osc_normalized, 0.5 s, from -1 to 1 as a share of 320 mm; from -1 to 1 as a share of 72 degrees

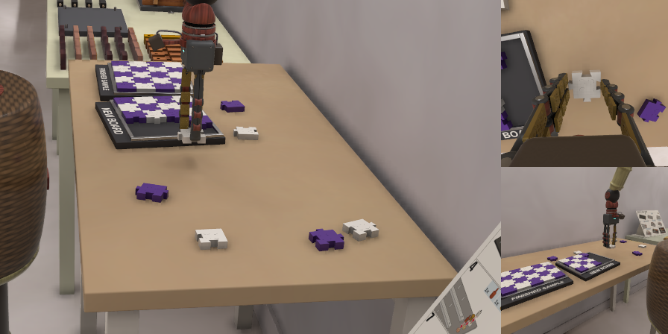R 483 -32 81, 0 -1 -100, -10 -99 1, 51. Base. Camera 59 -1533 659, 32 86 -39, 95 -31 9

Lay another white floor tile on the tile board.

[0.017, 0.242, -0.005, -0.005, 0.003, 0.612, 0.29, 0.000, 0.000, 0.000]
